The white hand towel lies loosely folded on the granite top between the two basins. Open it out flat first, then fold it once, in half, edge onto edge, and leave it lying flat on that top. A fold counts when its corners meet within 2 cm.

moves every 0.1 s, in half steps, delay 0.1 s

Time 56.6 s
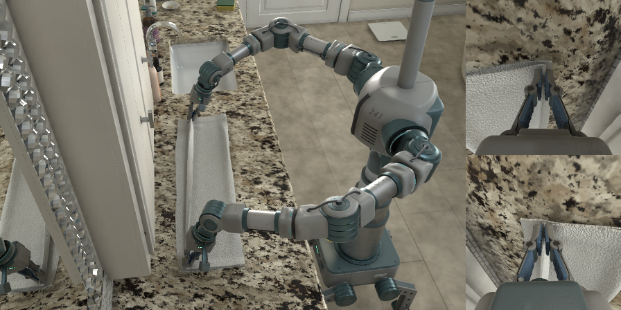C544 R457794609462593497592538506004e546727652 L465794443463593498407463493003e564729431

hold
hold
hold
R500496500 L502496501
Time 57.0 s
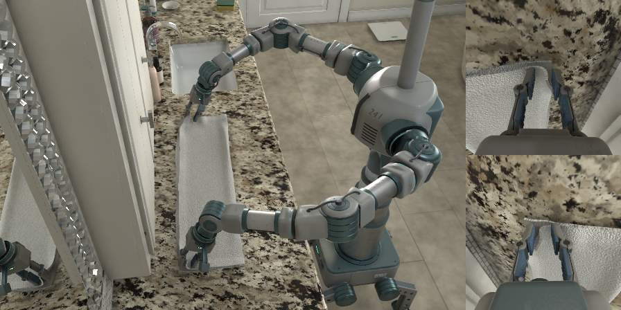C544 R457794609462593497592538506026e546727652 L465794443463593498407463493027e564729431

R485490499 L492490499
R470480496 L486482498
R465458499 L491460495
R473438504 L501438492
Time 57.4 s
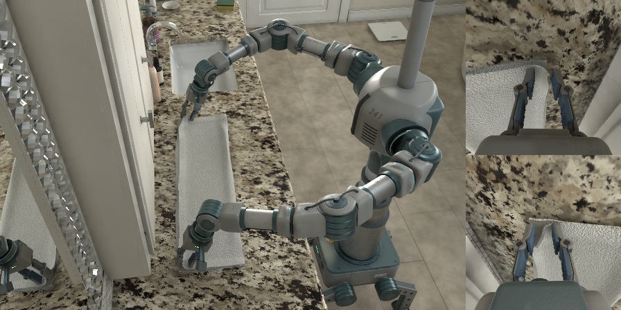C544 R452790609463593497593537506027e543727648 L462791442463593498407463493027e562728433

R494430506 L511430493
R506438508e500474494 L516438495
R507462504 L513462498
hold
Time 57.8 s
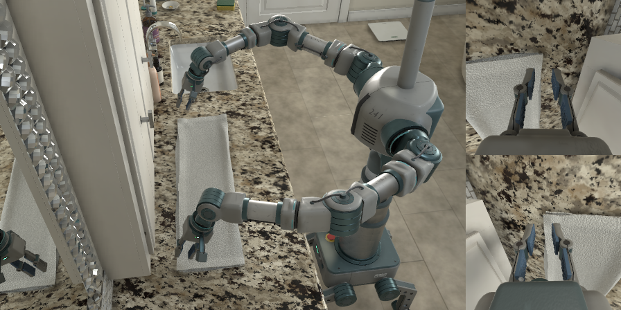C544 R451778610462593497592538506027e544722648 L464778441463593498407463493027e564723431

hold
hold
R531482508501498496523 L534482498499500497523
R560468515500498494500 L566466498500498494500
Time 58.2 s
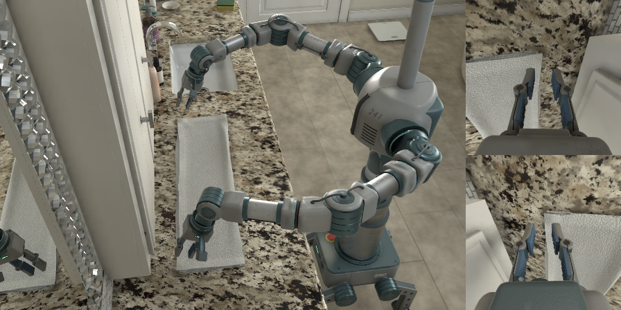C544 R453778611463593497593537507027e545721649 L466778441464593497407464493031e566722430

R580458520501498492500 L585456496501498492500
R584456519499498489500 L592454496501498490500
R582458518500496487500 L589456497502498488500e549474465
R582460520502496488500 L587458497502496488500e548476469
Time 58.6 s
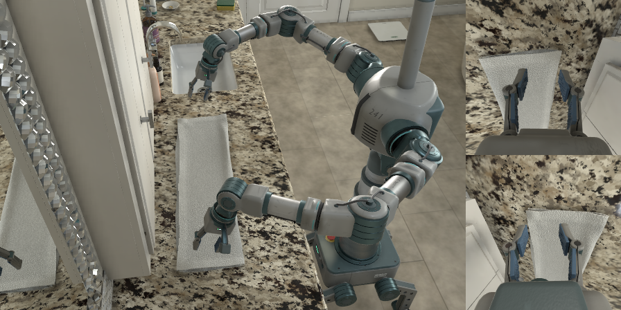C544 R469769615469595497595531509050e554717660 L484769441470595497405470491050e578716420

R582460520502498488500 L587458497502496488500e547484471
R582460520500498487500 L588460495502498488500e547490473
R572464517499498489500 L579462496501498490500e540488479
R559470513501498490500 L566470498501498490500
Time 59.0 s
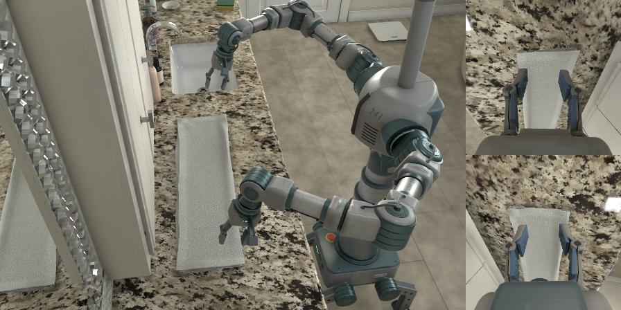C544 R485761619476597497596524511050e564716668 L502761440477597497403476489050e590713413

R535482507 L538480500
R514492502 L513492500
hold
hold
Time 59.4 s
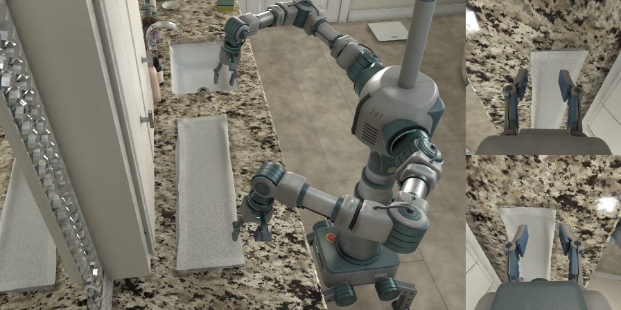C544 R490759620479598497597522512050e566716669 L506759440479598498403479488050e592713412

hold
L504496499
hold
hold
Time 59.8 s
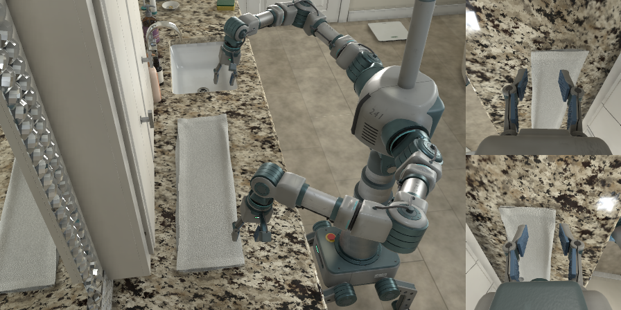C544 R490759620479598497597521512050e566716669 L506759440480598498403479488050e592713412

hold
hold
hold
hold
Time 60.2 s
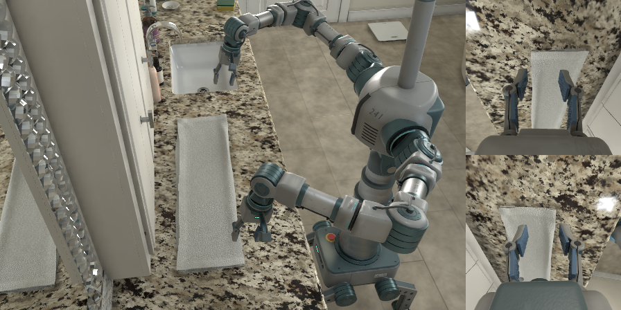C544 R490759620479598498597521512050e566716669 L506759440480598498403480488050e592713412

hold
hold
hold
hold
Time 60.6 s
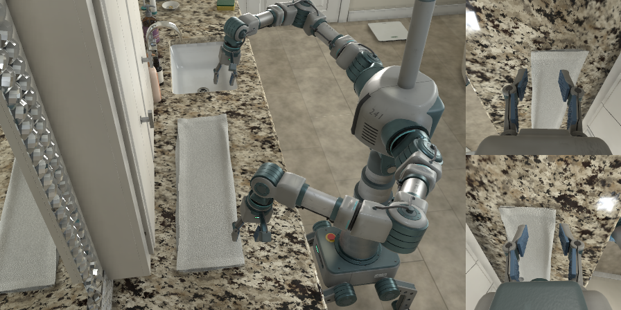C544 R490759620479598498597521512050e566716669 L506759440480598498403479488050e592713412

done
